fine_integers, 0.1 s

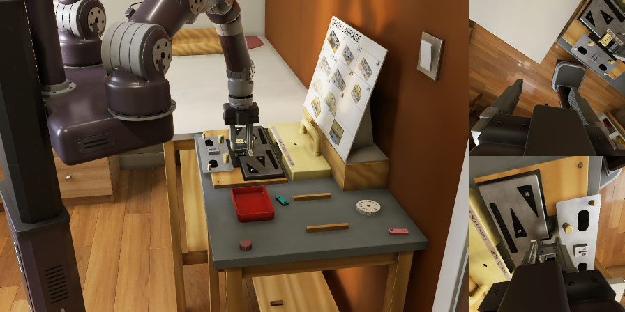R 442 68 61, 0 0 -100, -92 39 0, 35. L 335 361 279, 0 0 -100, 0 -100 0, 94. Base. Camera -260 -1066 688, 46 77 -45, 85 -52 -1
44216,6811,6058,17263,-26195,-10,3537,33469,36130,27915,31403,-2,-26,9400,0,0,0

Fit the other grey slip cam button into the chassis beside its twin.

44302,6888,5563,17186,-26326,-54,2637,33460,36109,27921,31401,-1,-25,9400,7,1,-1
